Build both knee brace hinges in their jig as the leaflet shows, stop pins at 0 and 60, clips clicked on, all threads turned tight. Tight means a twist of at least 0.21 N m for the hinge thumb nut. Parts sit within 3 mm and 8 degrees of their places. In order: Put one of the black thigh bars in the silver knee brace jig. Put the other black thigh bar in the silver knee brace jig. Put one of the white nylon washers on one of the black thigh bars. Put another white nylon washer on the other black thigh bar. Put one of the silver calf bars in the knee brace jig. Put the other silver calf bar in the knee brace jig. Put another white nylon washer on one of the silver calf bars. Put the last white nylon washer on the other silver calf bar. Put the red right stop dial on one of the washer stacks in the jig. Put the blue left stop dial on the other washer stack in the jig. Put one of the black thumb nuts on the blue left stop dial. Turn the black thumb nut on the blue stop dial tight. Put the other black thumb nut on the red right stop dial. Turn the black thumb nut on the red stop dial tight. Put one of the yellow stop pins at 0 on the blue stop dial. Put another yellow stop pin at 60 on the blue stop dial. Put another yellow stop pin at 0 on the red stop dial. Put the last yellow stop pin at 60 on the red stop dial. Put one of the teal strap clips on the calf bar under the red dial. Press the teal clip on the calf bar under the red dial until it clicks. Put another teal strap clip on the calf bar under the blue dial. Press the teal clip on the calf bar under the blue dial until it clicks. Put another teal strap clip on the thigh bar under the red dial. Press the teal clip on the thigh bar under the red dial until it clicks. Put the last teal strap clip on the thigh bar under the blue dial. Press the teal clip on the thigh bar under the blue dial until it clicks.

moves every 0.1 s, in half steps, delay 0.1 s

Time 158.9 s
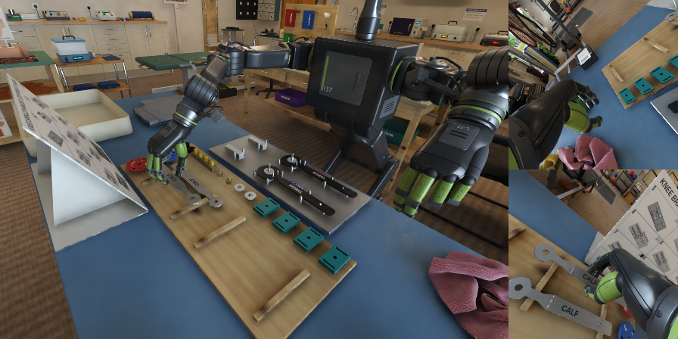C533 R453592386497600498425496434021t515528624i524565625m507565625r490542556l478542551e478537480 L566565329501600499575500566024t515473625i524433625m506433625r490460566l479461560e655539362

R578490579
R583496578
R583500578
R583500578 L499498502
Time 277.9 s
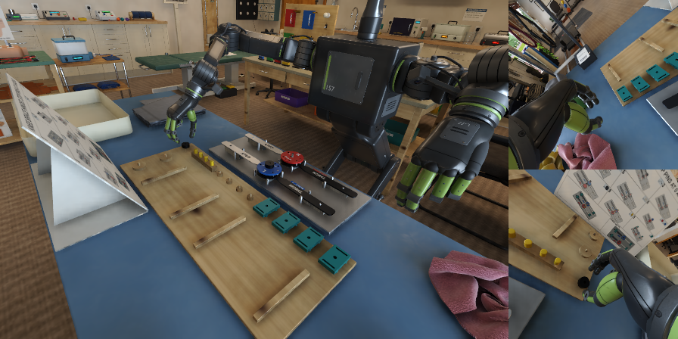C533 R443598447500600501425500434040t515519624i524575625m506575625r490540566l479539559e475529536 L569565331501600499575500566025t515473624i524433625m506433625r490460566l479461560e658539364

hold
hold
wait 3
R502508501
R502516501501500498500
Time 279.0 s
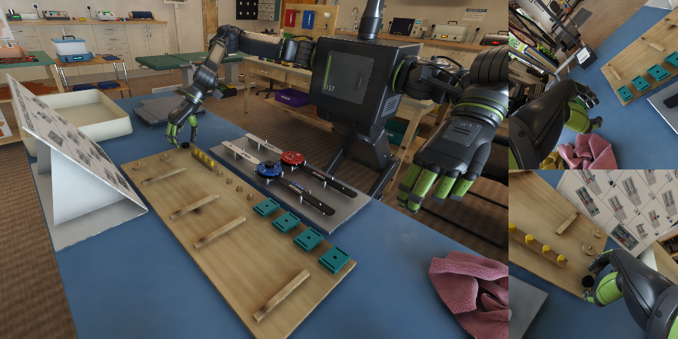C533 R444603447501600501425501434040t515519624i524575625m506575625r490540566l479539559e474531534 L569565331501600499575500566025t515473624i524433625m506433625r490460566l479461560e658539364

R501504503
hold
hold
Rt500506500i500494500m500494500
Rt500512500i500488500m500488500
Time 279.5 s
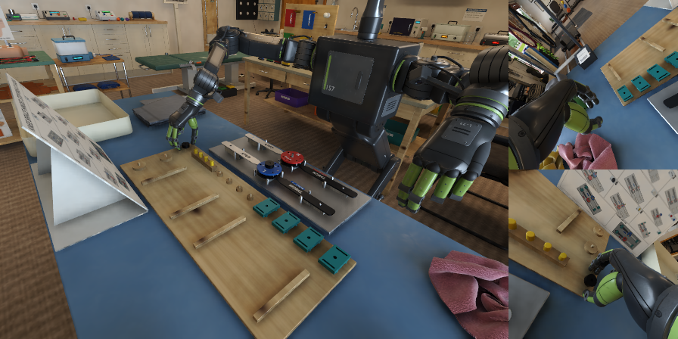C533 R444604447500600501425501434040t515519624i524574625m506575625r490540566l479539559e474531534 L569565331501600499575500566025t515473624i524433625m506433625r490460566l479461560e658539364

Rt500512500i500488500m500488500
Rt500505499i499498499m500498499
Rt501510497i499497499m500497498r500500498l500500498
Rt501517495i499494498m500494497r500500497
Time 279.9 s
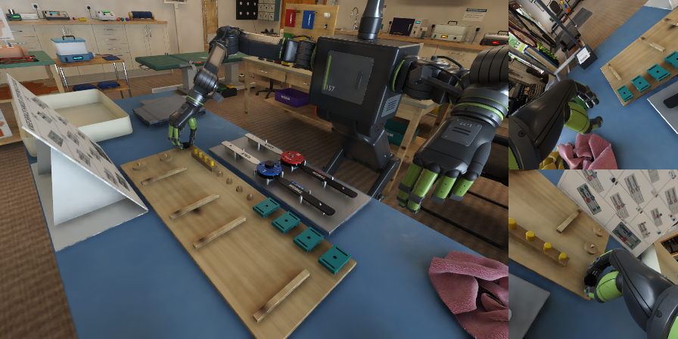C533 R444604447500600501425501434022t515528624i524566625m506566625r490540566l479539559e474531534 L569565331501600499575500566025t515473624i524433625m506433625r490460566l479461560e658539364

Ri499492498m500492497r500500497l501500497
Ri499491498m500491497r500500497
Rr500500497l501501498
Rr500500497l500500498
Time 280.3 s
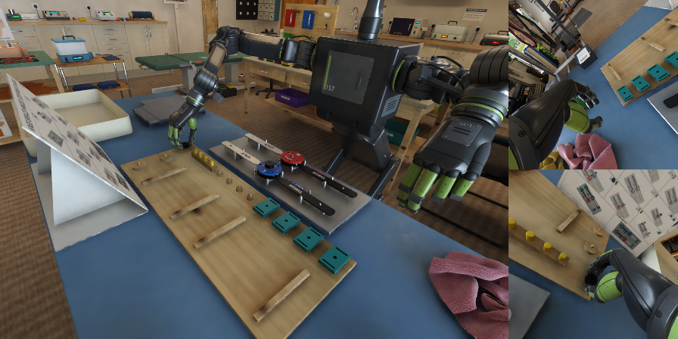C533 R444604447500600501425501434020t515530624i524565625m507565625r490540562l479539556e474531534 L569565331501600499575500566025t515473624i524433625m506433625r490460566l479461560e658539364

Rr500500497l500500498
hold
R500488500r500501497l500501498
R502474501500498500500
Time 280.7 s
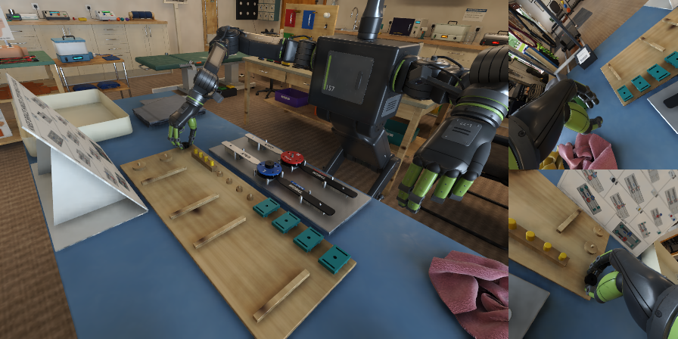C533 R444604447500600501425501434020t515530624i524564625m507565625r490540559l479540554e474531534 L569565331501600499575500566025t515473624i524433625m506433625r490460566l479461560e658539364

R511456500500492500500
R523442496500486500500t502515495r500501499l500501498
R553442487500482500500
R584452480500482500500
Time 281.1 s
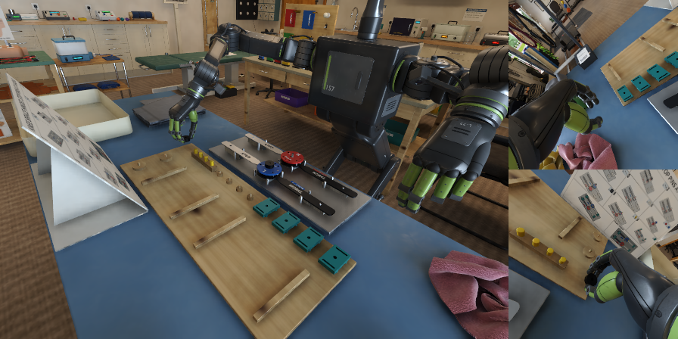C533 R447594446500600501429501429019t515530624i524564625m507565625r490541557l478541552e475527537 L569565331501600499575500566025t515473624i524433625m506433625r490460566l479461560e658539364

R602470476500482500500r499501499e502480490
R607484474500482500500e499482480
R607496474500482500500e497486469
R608498472500482500500
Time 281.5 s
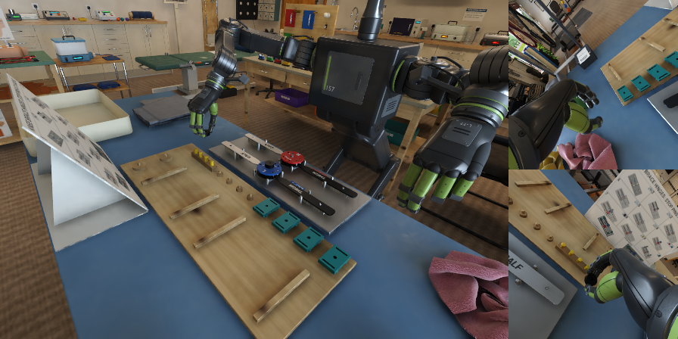C533 R469589440500600501440500420019t515530624i524564625m507565625r490542556l478541551e475524533 L569565331501600499575500566025t515473624i524433625m506433625r490460566l479461560e657539364

R610500473501482498500
R610498473499482497500
R607498474498482499500
R607500474500482500500
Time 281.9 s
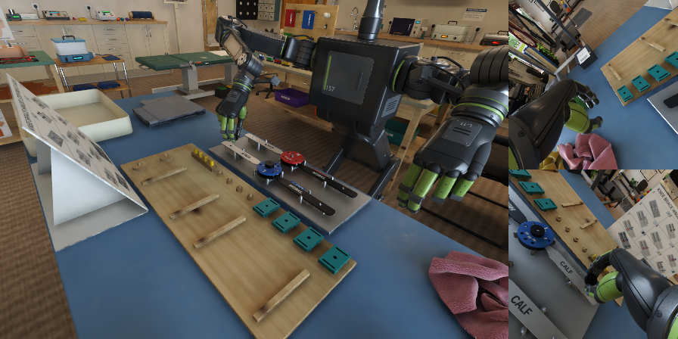C533 R493589433500600500451500413019t515530624i524564625m507565625r490542556l478541551e474522521 L569565331501600499575500566025t515473624i524433625m506433625r490460566l479461560e657539364

R607500474500482500500e505488422
R607498474501482498500e512486416
R605498475501482498500e517488414
R600500477498482499500e523490416
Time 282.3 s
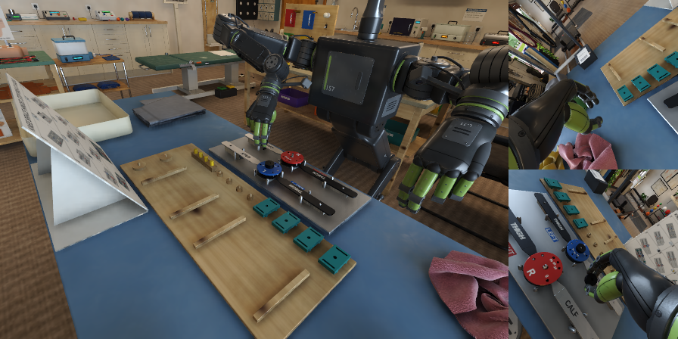C533 R516589427500600501464501407019t515530624i524564625m507565625r490542556l478541551e477519503 L569565331501600499575500566025t515473624i524433625m506433625r490460566l479461560e657539364

R583500482498482499500e521496433
R562500486500482500500
R535504494
R513506499
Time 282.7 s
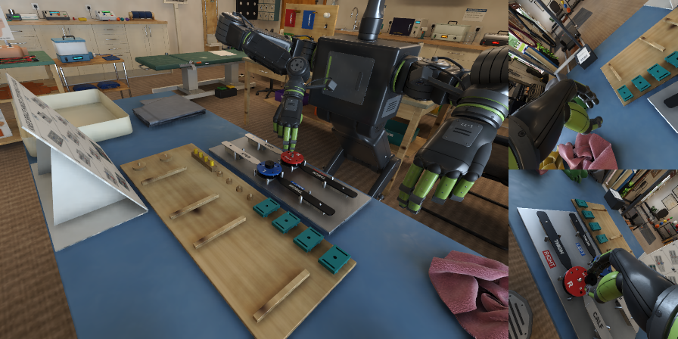C533 R532589422500600501476501403019t515530624i524564625m507565625r490542556l478541551e480519492 L569565331501600499575500566025t515473624i524433625m506433625r490460566l479461560e657539364

R502506501
R499502502
hold
hold
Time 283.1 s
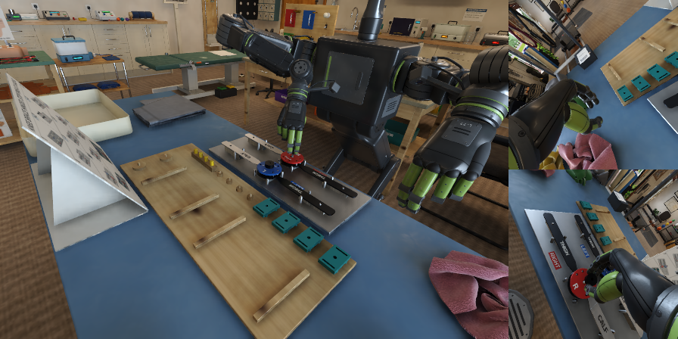C533 R533591422500600501476501403019t515530624i524564625m507565625r490542556l478541551e480520491 L569565331501600499575500566025t515473624i524433625m506433625r490460566l479461560e657539364

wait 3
R500500504
R502502505
R502506505
R503508503
R501508503
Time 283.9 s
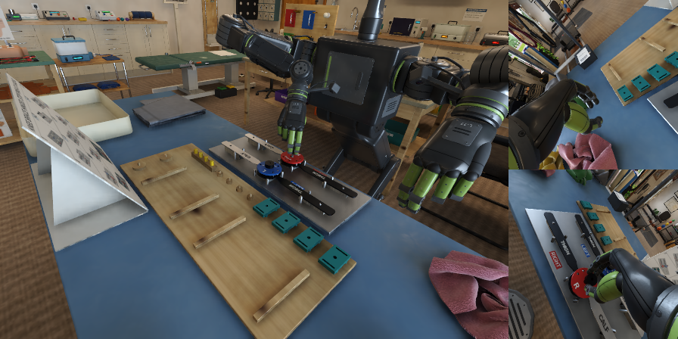C533 R533592423500600501476501403019t515530624i524564625m507565625r490542556l478541551e480521490 L569565331501600499575500566025t515473624i524433625m506433625r490460566l479461560e657539364

R499506502
R499506502
R501508503
R501506503
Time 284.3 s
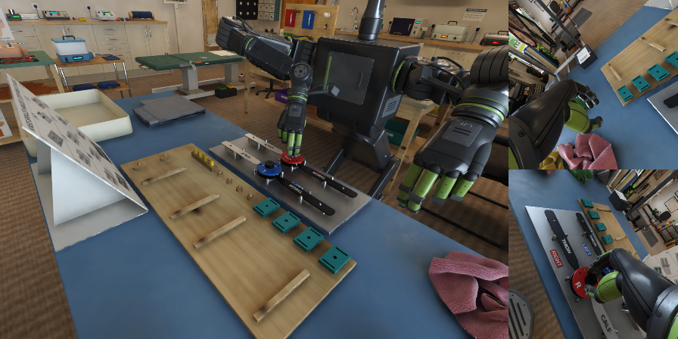C533 R533594423500600501476501403019t515530624i524565625m507565625r490542556l478541551e480522490 L569565331501600499575500566025t515473624i524433625m506433625r490460566l479461560e657539364

hold
R501498503
hold
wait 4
R501498503500544500500t502518494i498491497m499491497r500501500
